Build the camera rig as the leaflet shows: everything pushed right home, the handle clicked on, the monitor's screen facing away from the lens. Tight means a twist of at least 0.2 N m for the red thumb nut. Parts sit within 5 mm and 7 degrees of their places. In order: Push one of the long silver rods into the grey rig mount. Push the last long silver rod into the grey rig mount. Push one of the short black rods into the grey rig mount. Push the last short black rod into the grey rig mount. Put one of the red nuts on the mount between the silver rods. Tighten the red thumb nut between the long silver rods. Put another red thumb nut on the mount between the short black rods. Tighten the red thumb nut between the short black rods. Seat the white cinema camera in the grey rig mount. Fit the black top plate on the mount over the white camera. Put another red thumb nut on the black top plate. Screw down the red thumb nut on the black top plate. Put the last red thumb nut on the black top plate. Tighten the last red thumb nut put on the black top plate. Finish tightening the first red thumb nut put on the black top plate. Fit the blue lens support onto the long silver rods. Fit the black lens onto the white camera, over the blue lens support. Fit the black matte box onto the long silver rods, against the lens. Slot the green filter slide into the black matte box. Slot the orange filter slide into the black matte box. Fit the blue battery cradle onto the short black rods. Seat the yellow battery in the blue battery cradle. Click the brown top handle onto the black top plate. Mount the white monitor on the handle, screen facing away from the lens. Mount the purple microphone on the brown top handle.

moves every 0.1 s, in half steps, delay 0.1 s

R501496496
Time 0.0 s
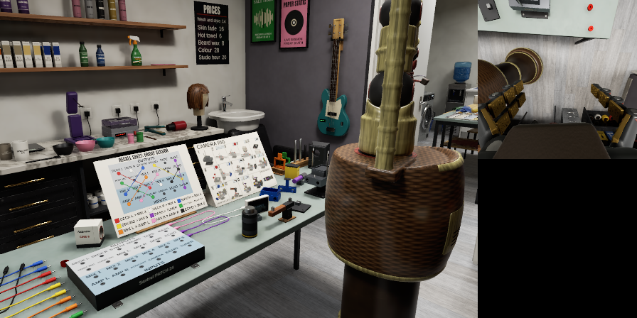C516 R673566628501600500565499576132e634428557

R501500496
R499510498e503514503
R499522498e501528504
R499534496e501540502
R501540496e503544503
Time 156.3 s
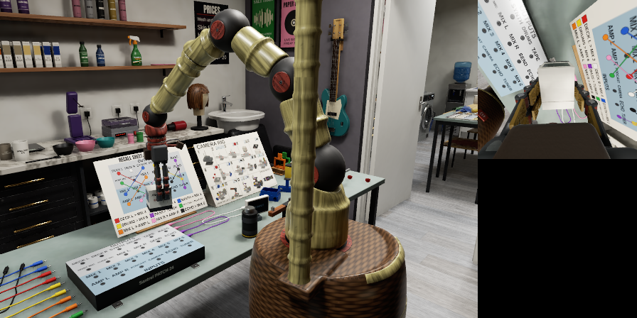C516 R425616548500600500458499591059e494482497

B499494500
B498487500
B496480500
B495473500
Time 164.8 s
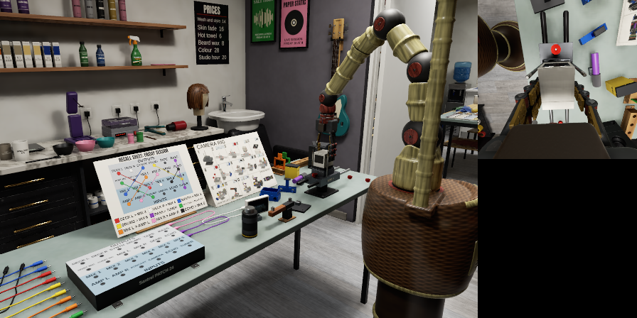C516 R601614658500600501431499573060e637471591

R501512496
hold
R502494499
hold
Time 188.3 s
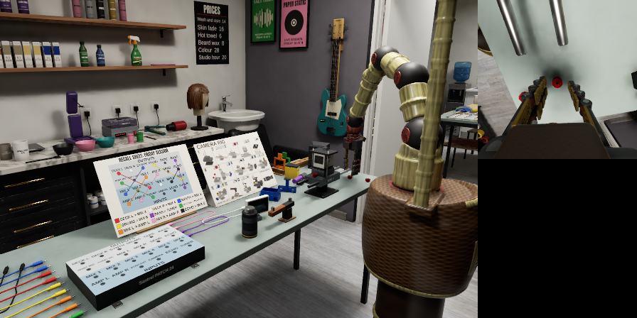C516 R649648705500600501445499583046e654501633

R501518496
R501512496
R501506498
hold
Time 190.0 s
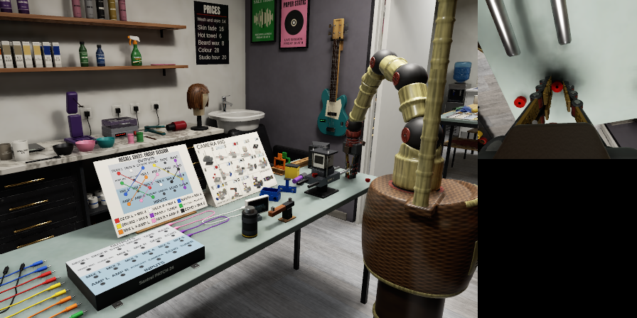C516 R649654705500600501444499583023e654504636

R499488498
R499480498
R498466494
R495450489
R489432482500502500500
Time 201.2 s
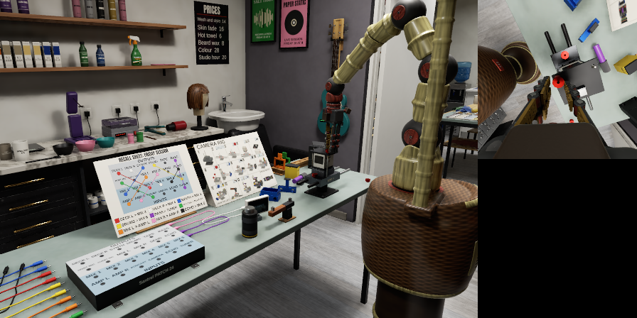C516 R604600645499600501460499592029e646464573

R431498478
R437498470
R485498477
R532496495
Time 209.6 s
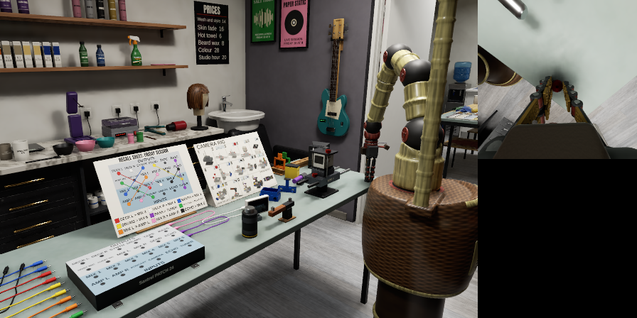C516 R669653692500600501505499600023e665499629

R497466497
R490450495
R481432491
R473420485
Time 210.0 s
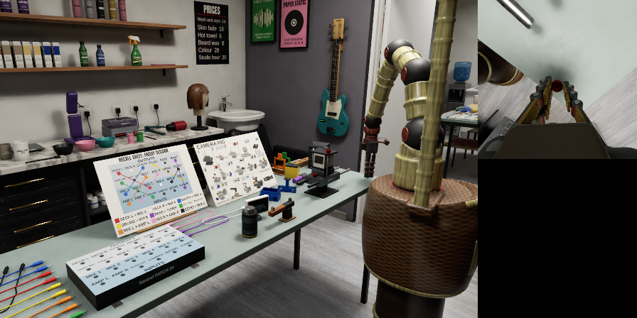C516 R668645692500600501505499600023e664495626

R466408483498502501500
R461404480
R457400481
R457400481
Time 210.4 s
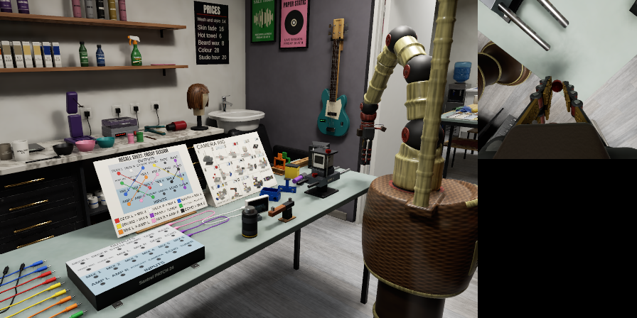C516 R660626688501600501506499600023e660483614

R459400480498502501500
R459402479
R455406480499502502500
R450412477
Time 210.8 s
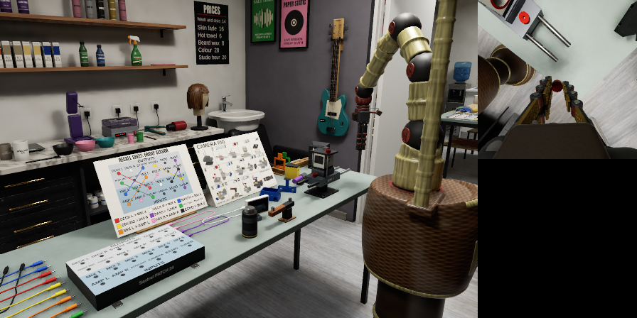C516 R650605685501600501507499600023e656473601

R440428473498502501500
R429448470
R417470465
R408484462501502502500
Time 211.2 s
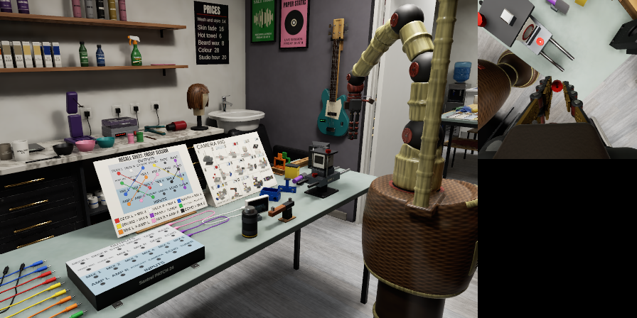C516 R636592679501600501508499600023e653467591

R403492459
R402494457
R401492458
R402488457499502502500
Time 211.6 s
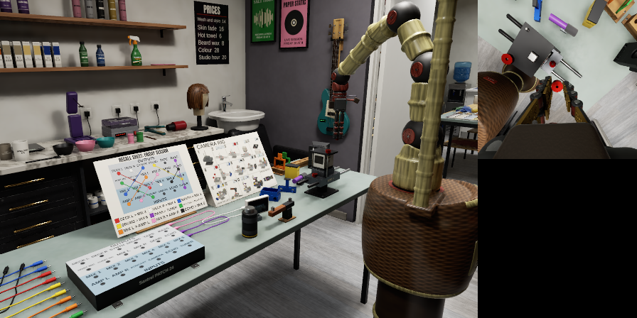C516 R612590669501600501509499600023e646466585

R405486458
R410486461
R422492468498502501500
R438500474
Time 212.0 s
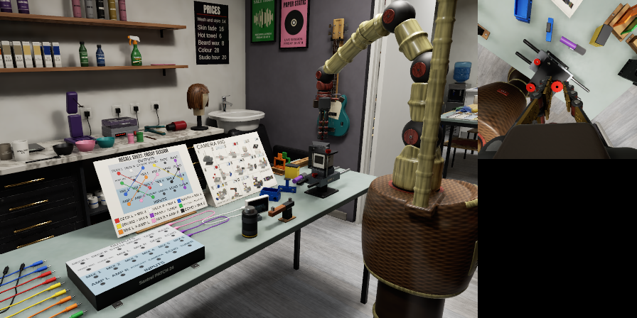C516 R593588661501600501510499599023e640466583

R458510483
R476516488501500502500
R490516495
R499512498
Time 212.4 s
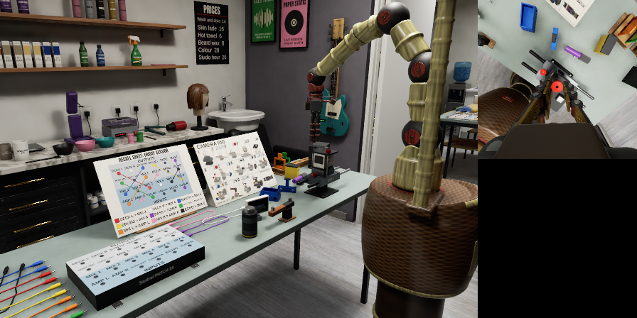C516 R586591659500600501511499599023e637467583

R502506499
hold
hold
hold
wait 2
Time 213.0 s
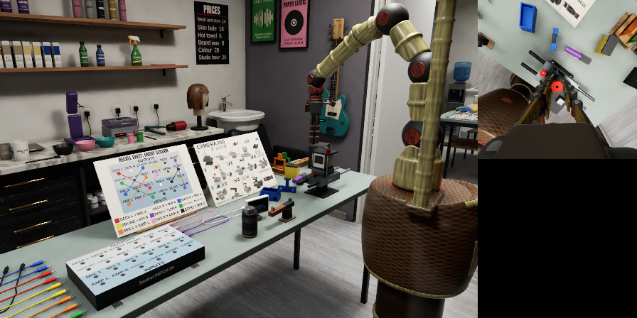C516 R586592659500600501511499599023e637467584

R504496499
hold
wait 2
R501500498
R501504498
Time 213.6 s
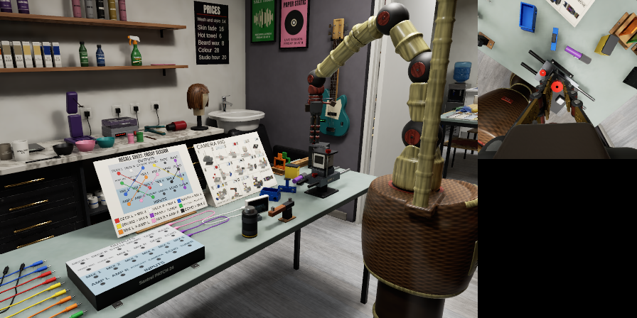C516 R587592659500600501511499599023e637467584

R501508498501502502500
R501508498
R501508498
R501508498
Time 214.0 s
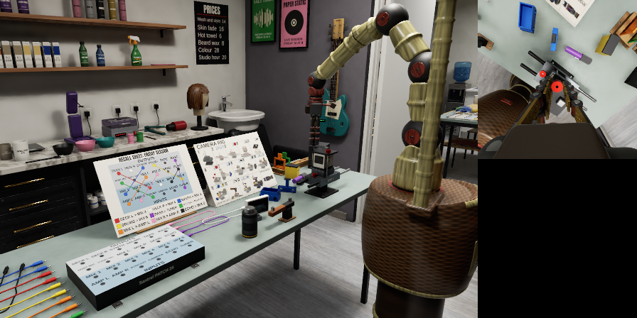C516 R587595659499600501511499599023e637467584

R501510498
R502508499
R501506502
R501502502
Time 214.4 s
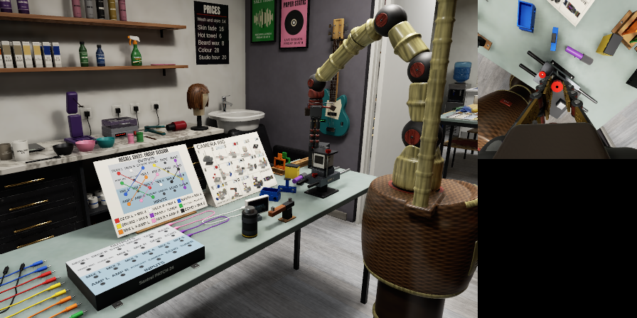C516 R586597659499600501511499599023e636468585

R504500499
R505500496
R503500495
R501500496
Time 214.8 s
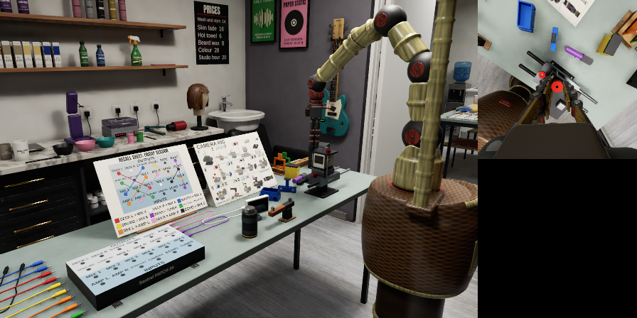C516 R587598659499600501511499599023e636468586

R499500498
hold
R500498500
R502500499
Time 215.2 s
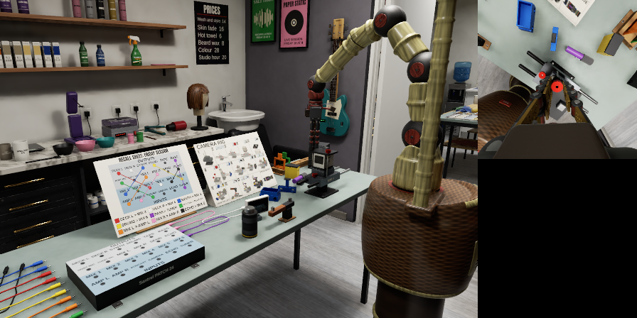C516 R586598659499600501511499599023e635469586

R502504499
R504508499
hold
hold
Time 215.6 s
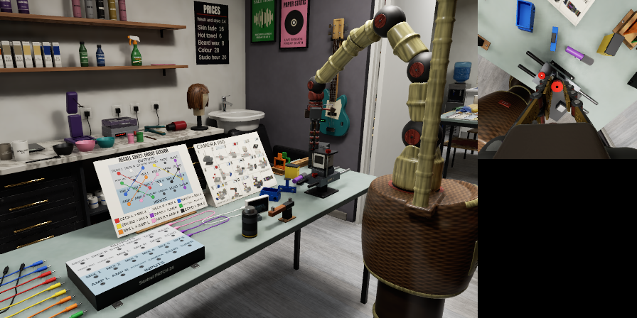C516 R586599659499600501511499599023e635469586

R502498499
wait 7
R502496499500500500510
R502496499500500500506
hold
hold
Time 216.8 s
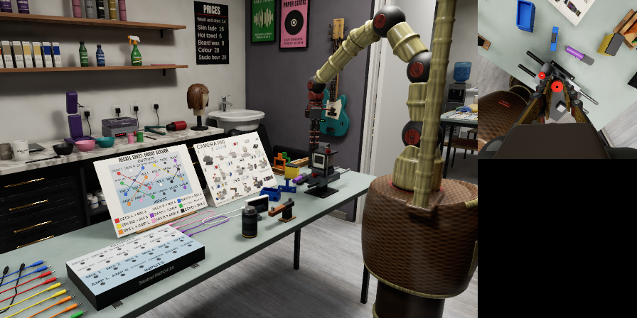C516 R586599659499600500511500599024e635469587

hold
R501498498
R505498495
R518502489
R530504487
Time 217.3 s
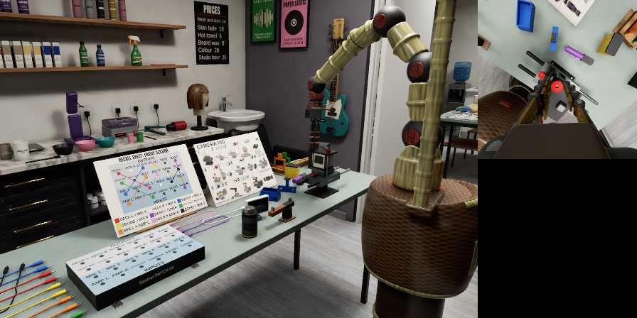C516 R587599659499600500511500599029e635469586

R531500499
R516500512
R464498519
R424498511
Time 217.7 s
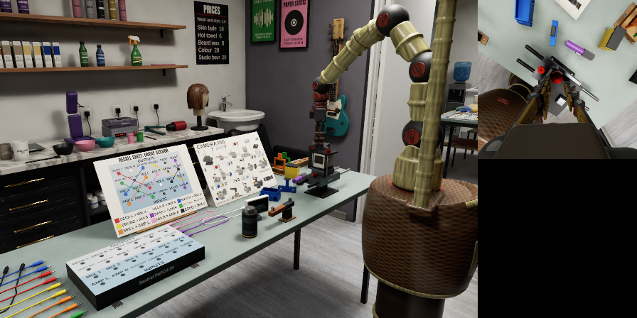C516 R592600659499600501511500599030e637468586

R448498498
R499498482
R544494479
R559492487
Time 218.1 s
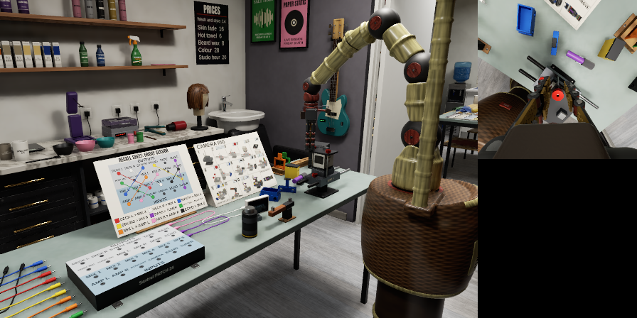C516 R582601658500600500511500599029e633470588

R552494500500502500500
R522496512
R462498519
R422500512
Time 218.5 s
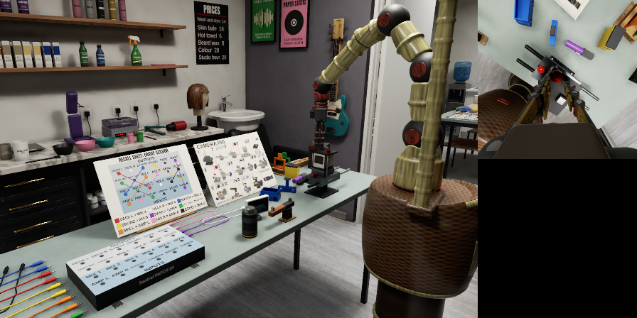C516 R592600658499600501512499599030e637468586

R446500499
R499498482
R543494477
R561492487
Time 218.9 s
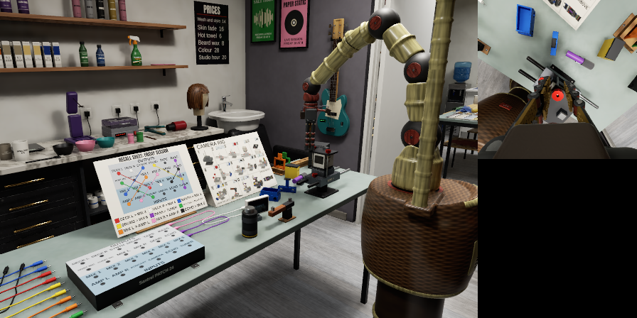C516 R582601658500600500512500599029e633470587

R554492499
R522494510
R460498520
R423502514
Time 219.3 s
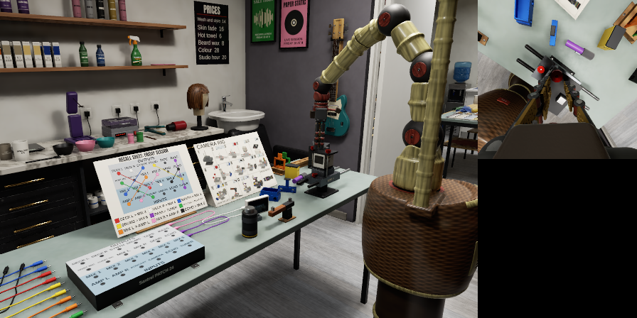C516 R592600658499600501512499599029e638468585

R446500499
R499498482
R544496479
R561492487
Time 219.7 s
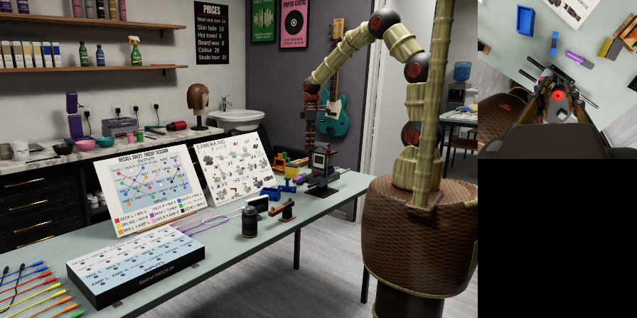C516 R582601658500600500512499599029e633470587

R552496500
R522498510
R462498519
R422500512
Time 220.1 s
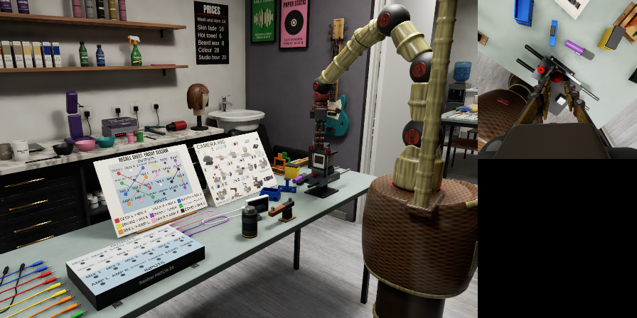C516 R592600658499600501512499599029e637468586

R446498499
R499498482
R546496479
R561492487
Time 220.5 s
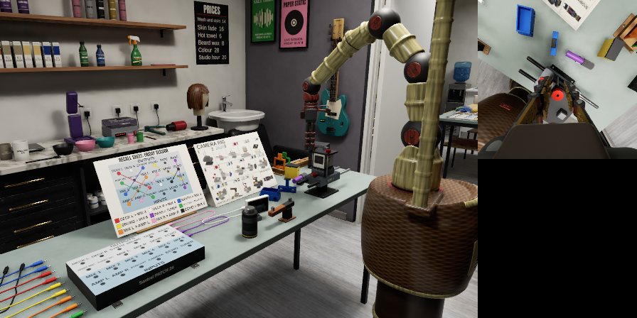C516 R582601658500600500512500599029e633470587

R552496500
R520496513
R460498520
R422500512
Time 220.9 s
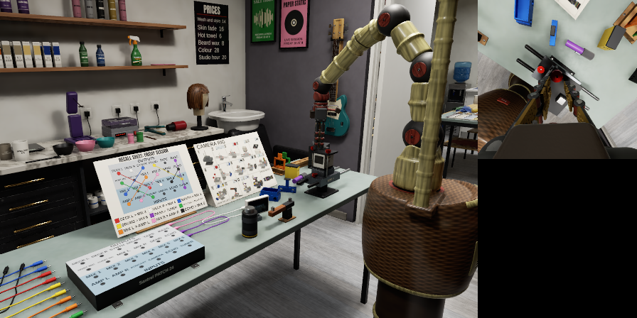C516 R592600658499600501512499599030e637468586

R448498498
R499498484
R546496479
R561492487
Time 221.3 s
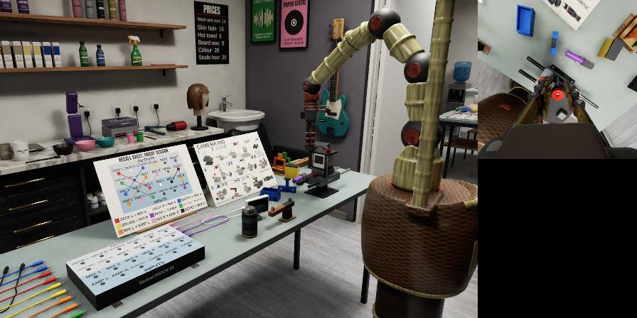C516 R582601658500600500512500599029e633470587

R552494500
R520496513
R460498520
R422500512
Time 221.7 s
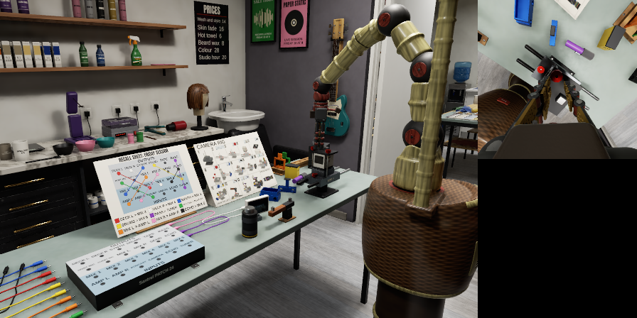C516 R592600658499600501512499599030e637468586

R448500498
R499498482
R544496479
R561492487
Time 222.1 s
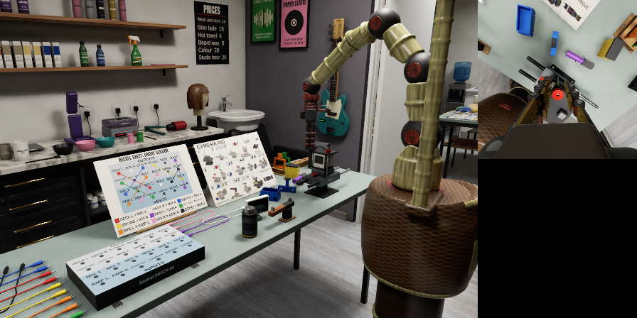C516 R582601658500600500512500599029e633470587

R554496499
R520496513
R460498520
R422500512
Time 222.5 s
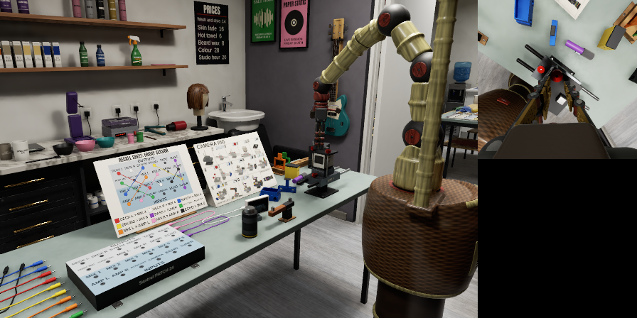C516 R592600658499600501512499599030e637468585

R448500498
R499498484
R544494479
R561492487
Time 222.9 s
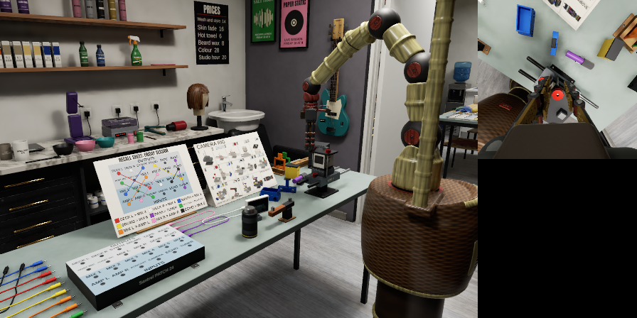C516 R582601658500600500512500599029e633470587

R554494499
R522496512
R460498520
R420500512
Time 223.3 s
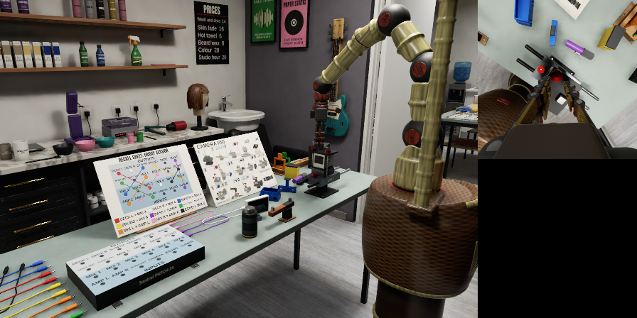C516 R591600659499600501512500599030e636469587

R448500498
R499498482
R543496477
R561492487
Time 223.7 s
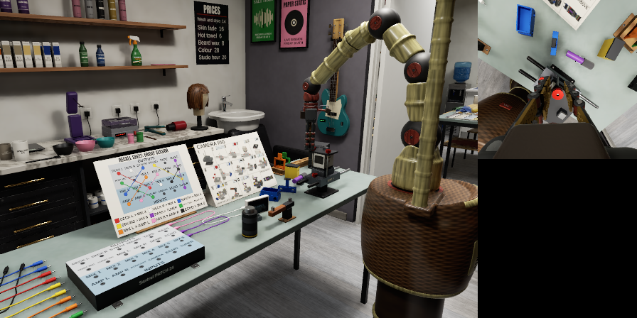C516 R582601658500600500512500599029e633470587

R554496499
R524498512
R462498519
R422500512
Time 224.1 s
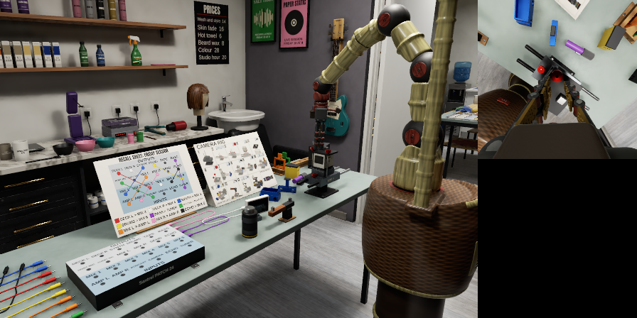C516 R592600658499600501512499599029e638468585

R446498499
R496498485
R541496478
R556492486
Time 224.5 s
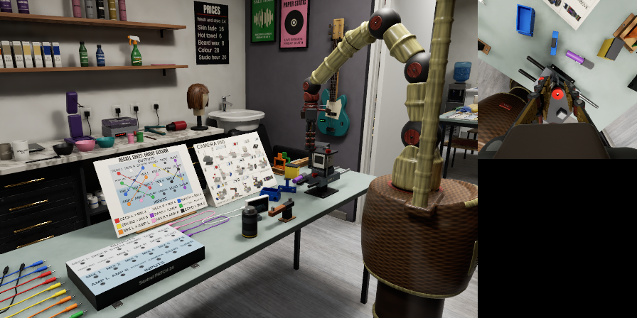C516 R582601658500600500512500599029e633470587

R536498494
R503504503
R491504505
hold
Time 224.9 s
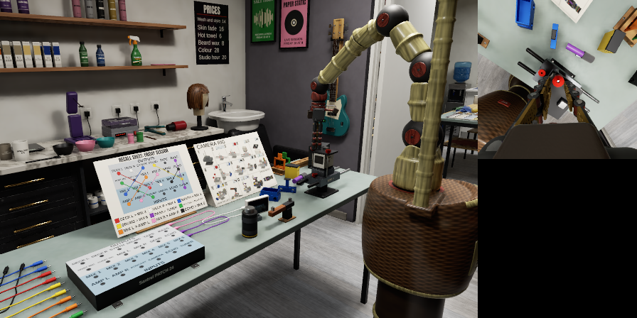C516 R589600658499600501512499599029e636469586

hold
hold
hold
R502496499500500500486
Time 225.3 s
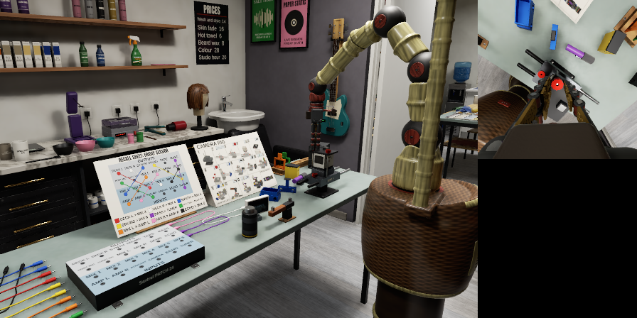C516 R588601658500600501512499599029e636469586

hold
hold
R501498498
hold
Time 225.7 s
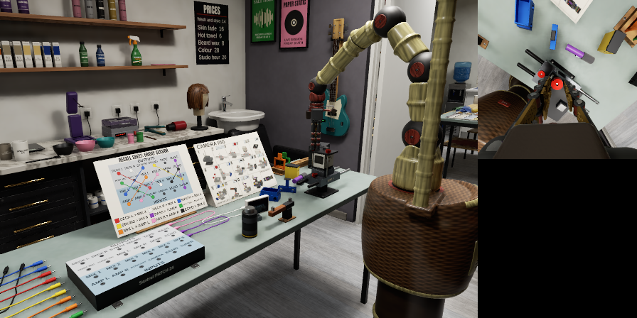C516 R588601658500600501512499599029e635469587

hold
hold
hold
hold
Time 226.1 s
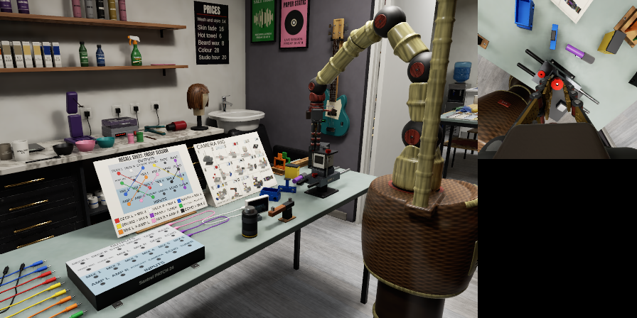C516 R588601658500600501512499599024e636469586

R501496498500508500500
R501496498500520500500
R501496498500528500500
R501496498500530500500
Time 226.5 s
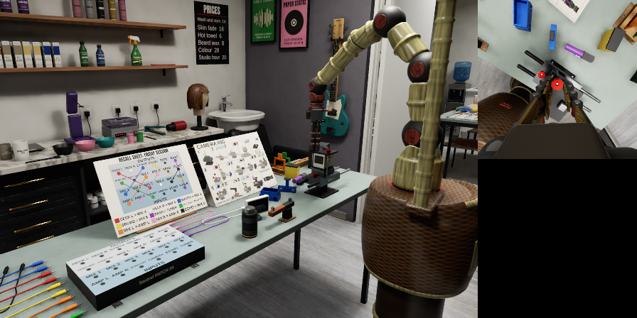C516 R588601658500600501518499598023e636469586

R501496498500530500500
R501496498500532500500
R501496498500524500500
hold
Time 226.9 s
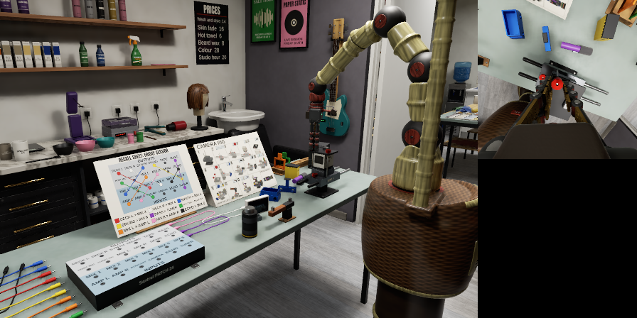C516 R588601658500600501539499592023e635469586

hold
R501496498501504502514
hold
R502496499500502500500
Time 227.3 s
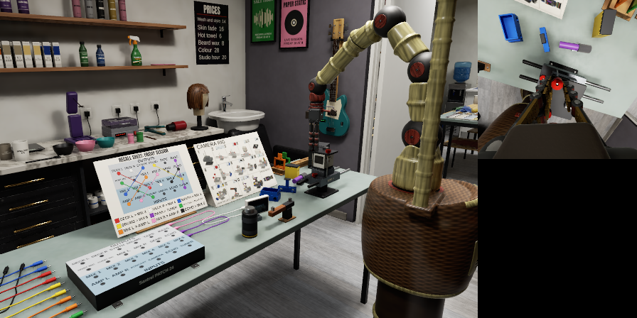C516 R588601658499600501543499590024e636469586

hold
hold
R501498498
hold
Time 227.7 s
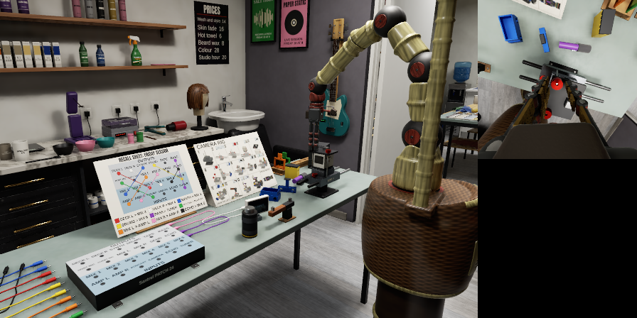C516 R588601658500600501543499590038e636469586

hold
R501494498
R501486498500498500500
R503476497
R513470488
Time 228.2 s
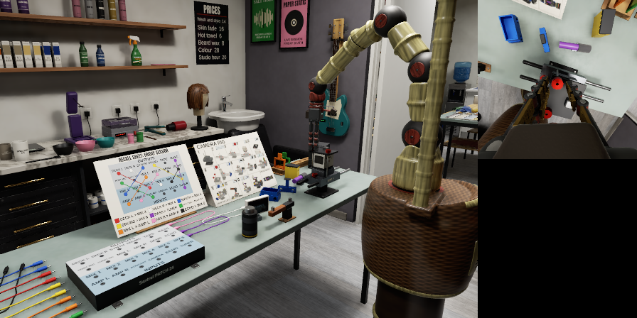C516 R588599658500600501543499590038e636468585

R524470474
R538478458
R547488447500502500500
R548500449
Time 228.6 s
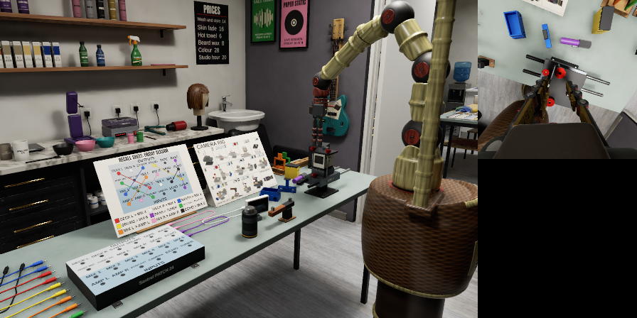C516 R594594651499600501543499590038e643464576

R540506457500502500492
R526516474
R509522489
R503522497
